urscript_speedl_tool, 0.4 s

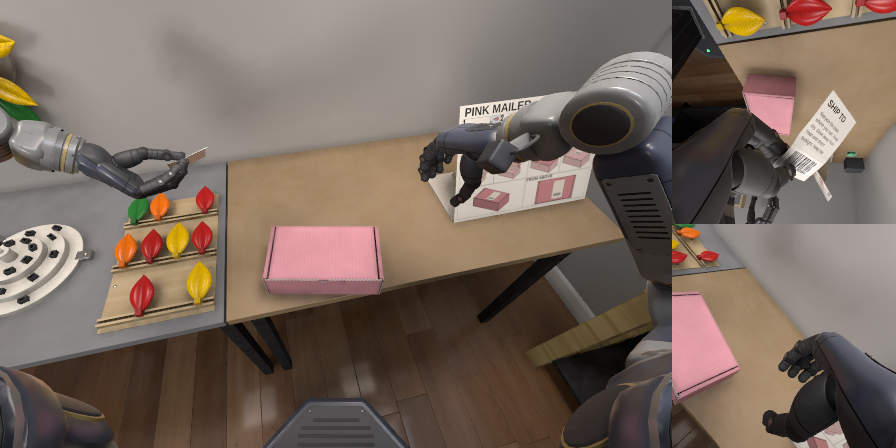R 177 340 344, -2 100 5, -53 -5 85, 50, tips 15 14 124, 21 79 125, 4 79 125, -12 80 122, -28 82 109. L -287 346 416, 82 5 57, -20 -91 37, 0, tips 15 -42 123, 20 -53 125, 5 -51 125, -13 -47 122, -28 -50 109. Base. Head 0 52. Camera 1433, 0 79 61, 100 0 0

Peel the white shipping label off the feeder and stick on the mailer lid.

speedl(in_tool([0.011, 0.070, 0.205, 0.23, 0.00, -0.51]), a=5) # right
rq_move(121) # right
set_thumb([0.000, 0.000, 0.000]) # right
set_index([0.000, 0.000, 0.000]) # right
set_middle([0.000, 0.000, 0.000]) # right
set_ring([0.000, 0.000, 0.000]) # right
set_little([0.000, 0.000, 0.000]) # right
speedl(in_tool([-0.072, -0.088, 0.095, 0.35, -0.56, -0.06]), a=5) # left
rq_move(255) # left
set_thumb([0.000, 0.000, 0.000]) # left
set_index([0.000, 0.000, 0.000]) # left
set_middle([0.000, 0.000, 0.000]) # left
set_ring([0.000, 0.000, 0.000]) # left
set_little([0.000, 0.000, 0.000]) # left
set_base([0.000, 0.000, 0.000])
set_head([0.00, 0.00])
